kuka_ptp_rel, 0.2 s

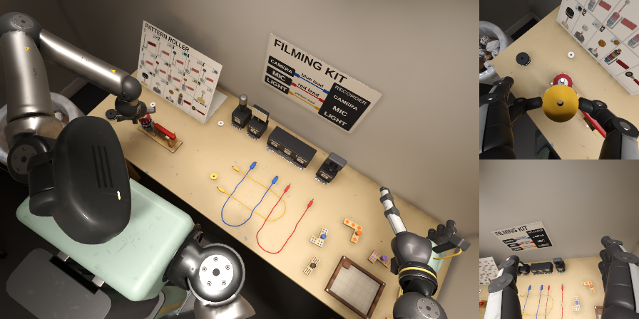R joints 87 133 -58 128 -42 20 -154, 399 -536 600, 92 9 -39, 2 -98 -20, 126, tips 0 -75 145, 23 74 147, 0 74 147, -23 74 147. L joints 111 52 -140 131 -72 -34 -63, 425 377 189, 29 36 -89, 66 -75 -8, 49, tips 0 36 134, 23 -78 145, 0 -31 131, -23 -77 145. Torso joints 855. Base. Camera 64 -264 1217, 36 17 -92, 52 -86 4

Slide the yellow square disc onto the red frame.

R: PTP_REL {A1 -0.01, A2 0.01, A3 0.10, A4 0.02, A5 -0.04, A6 0.03, A7 0.06}
L: PTP_REL {A1 -1.70, A2 3.53, A3 2.90, A4 -1.12, A5 -0.43, A6 -1.33, A7 -3.66}
L: GRIP(34.2)
